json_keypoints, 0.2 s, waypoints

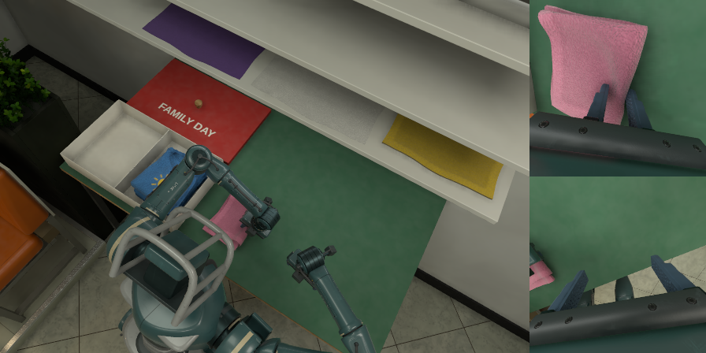R 344 -201 178, 9 3 -100, -4 -100 -3, 100. L 385 77 21, -7 38 -92, 17 -91 -39, 29. Base. Camera -39 -295 1420, 40 29 -87, 67 -74 5
{"right": {"points": [332.8, -205.0, 297.7, 346.5, -141.5, 180.3, 341.8, -261.1, 176.2]}, "left": {"points": [393.6, 31.2, 131.4, 389.7, 54.7, 11.3, 381.3, 98.6, 30.0]}, "base": [0.0, 0.0, 0.000]}

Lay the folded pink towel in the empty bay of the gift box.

{"right": {"points": [333.0, -204.8, 297.6, 346.4, -141.6, 180.0, 342.2, -261.3, 176.3]}, "left": {"points": [397.3, 16.0, 118.4, 387.4, 68.8, 9.7, 382.1, 96.6, 29.0]}, "base": [0.0, 0.3, 0.000]}
